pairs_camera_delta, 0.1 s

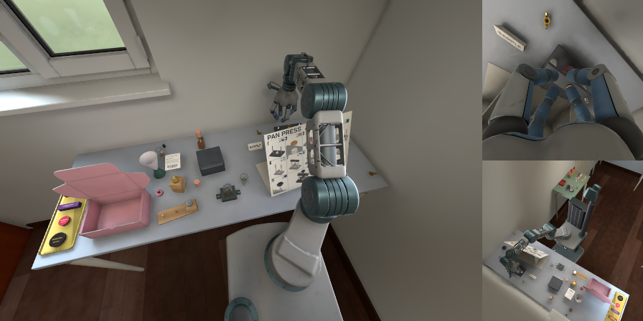R 210 -227 898, 0 58 82, 99 -11 8, 25, tips 0 -23 157, 22 0 158, 0 22 157, -22 0 158. Base. Head -6 54. Camera 1555, 0 -58 -81

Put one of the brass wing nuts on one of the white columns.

position x=-14 y=-2 z=+2 rotation rx=+0.0 ry=-5.5 rz=-7.7 grip=+1 thumb thumb_x=+0 thumb_y=-1 thumb_z=+0 index index_x=+0 index_y=+0 index_z=+0 middle middle_x=+0 middle_y=+0 middle_z=+0 ring ring_x=+0 ring_y=+0 ring_z=+0 | base forward=+0 left=+0 turn_left=+0.0
